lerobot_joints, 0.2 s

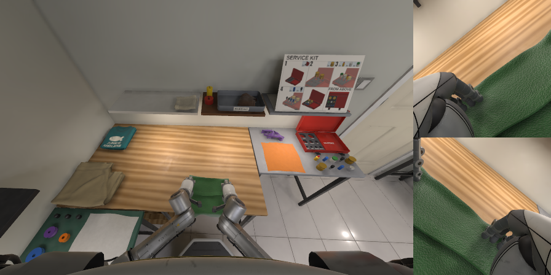R joints -11 12 -44 98 -32 -54 56, 415 -105 18, 7 0 -100, 100 -1 7, 104, tips 8 -14 131, 25 113 134, 6 117 134, -11 110 132. L joints -4 16 -50 96 -25 -55 57, 439 91 18, 4 0 -100, -100 8 -5, 104, tips 9 11 132, 25 -112 135, 7 -114 135, -12 -112 131. Torso joints 930. Base. Head 0 48. Camera 131 0 847, 67 0 -74, 0 -100 0
{"right_j1.pos": -11.5, "right_j2.pos": 12.2, "right_j3.pos": -44.2, "right_j4.pos": 97.5, "right_j5.pos": -32.2, "right_j6.pos": -53.5, "right_j7.pos": 56.1, "right_grip.pos": 100, "right_thumb_x.pos": 8.3, "right_thumb_y.pos": -13.9, "right_thumb_z.pos": 130.9, "right_index_x.pos": 25.0, "right_index_y.pos": 113.1, "right_index_z.pos": 134.1, "right_middle_x.pos": 6.3, "right_middle_y.pos": 116.7, "right_middle_z.pos": 134.0, "right_ring_x.pos": -11.4, "right_ring_y.pos": 110.2, "right_ring_z.pos": 131.9, "left_j1.pos": -3.9, "left_j2.pos": 16.4, "left_j3.pos": -49.7, "left_j4.pos": 96.3, "left_j5.pos": -25.0, "left_j6.pos": -55.3, "left_j7.pos": 56.9, "left_grip.pos": 100, "left_thumb_x.pos": 8.6, "left_thumb_y.pos": 11.5, "left_thumb_z.pos": 132.1, "left_index_x.pos": 24.7, "left_index_y.pos": -112.1, "left_index_z.pos": 134.9, "left_middle_x.pos": 6.5, "left_middle_y.pos": -114.4, "left_middle_z.pos": 135.0, "left_ring_x.pos": -11.6, "left_ring_y.pos": -112.2, "left_ring_z.pos": 131.2, "t1.pos": 930.1, "forward.pos": 0.0, "left.pos": 0.0, "turn_left.pos": 0.0, "pan.pos": -0.1, "tilt.pos": 48.1}

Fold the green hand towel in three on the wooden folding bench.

{"right_j1.pos": -10.9, "right_j2.pos": 12.3, "right_j3.pos": -44.2, "right_j4.pos": 97.0, "right_j5.pos": -31.9, "right_j6.pos": -53.5, "right_j7.pos": 56.4, "right_grip.pos": 100, "right_thumb_x.pos": 7.8, "right_thumb_y.pos": -19.9, "right_thumb_z.pos": 128.3, "right_index_x.pos": 24.5, "right_index_y.pos": 112.2, "right_index_z.pos": 134.5, "right_middle_x.pos": 5.9, "right_middle_y.pos": 122.6, "right_middle_z.pos": 133.1, "right_ring_x.pos": -11.4, "right_ring_y.pos": 112.1, "right_ring_z.pos": 131.8, "left_j1.pos": -3.9, "left_j2.pos": 16.4, "left_j3.pos": -49.7, "left_j4.pos": 96.1, "left_j5.pos": -25.1, "left_j6.pos": -55.1, "left_j7.pos": 57.0, "left_grip.pos": 100, "left_thumb_x.pos": 8.4, "left_thumb_y.pos": 11.8, "left_thumb_z.pos": 132.0, "left_index_x.pos": 24.6, "left_index_y.pos": -112.6, "left_index_z.pos": 134.9, "left_middle_x.pos": 6.4, "left_middle_y.pos": -115.6, "left_middle_z.pos": 134.5, "left_ring_x.pos": -11.5, "left_ring_y.pos": -112.5, "left_ring_z.pos": 131.2, "t1.pos": 930.2, "forward.pos": 0.0, "left.pos": 0.0, "turn_left.pos": 0.0, "pan.pos": 0.0, "tilt.pos": 48.0}
